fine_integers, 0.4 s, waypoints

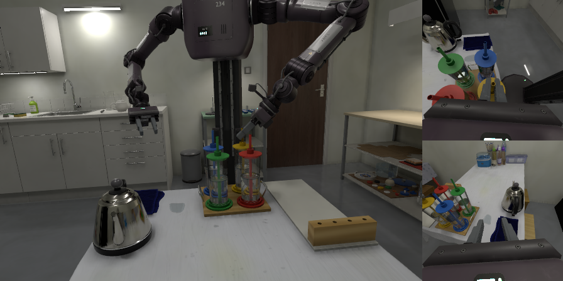R 397 -188 239, 65 54 -53, 64 -77 0, 40. L 339 142 216, 8 -70 -71, -99 -12 0, 7. Base. Camera 1196 294 395, -93 -29 -22, -28 96 -4
39729,-18812,23947,-23453,-8450,-12985,3991,33914,14185,21597,18773,-16638,7756,725,0,0,0

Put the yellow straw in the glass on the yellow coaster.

44231,-19132,15676,-24526,-10634,-9950,5991,33719,16281,25735,18778,-16635,7751,2125,7,-8,1
